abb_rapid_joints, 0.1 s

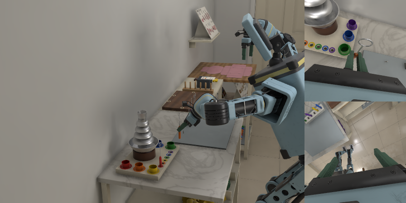R joints 160 58 -91 107 -56 115 -123, 386 -301 1196, 0 1 -100, 0 -100 -1, 110. L joints 134 73 -119 135 40 -73 90, 493 358 920, 65 20 -73, 29 -96 0, 11. Torso joints 392. Base. Camera -383 1779 1676, 56 -76 -34, -81 -58 -4
T_ROB_R: MoveAbsJ [160.2,57.6,-91.2,107.1,-55.8,114.7,-123.0], vmax, fine, tool0;
T_ROB_R: g_MoveTo 110.0;
T_ROB_L: MoveAbsJ [134.0,73.3,-118.7,134.8,39.6,-72.8,89.9], vmax, fine, tool0;
T_ROB_L: g_MoveTo 10.6;
Set_torso [392.3];
Set_base [0.0,0.0,0.0];

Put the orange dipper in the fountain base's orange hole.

T_ROB_R: MoveAbsJ [160.1,57.6,-91.2,107.2,-55.8,114.6,-122.9], vmax, fine, tool0;
T_ROB_L: MoveAbsJ [133.6,84.8,-117.5,134.3,39.5,-66.9,78.8], vmax, fine, tool0;
T_ROB_L: g_MoveTo 7.1;
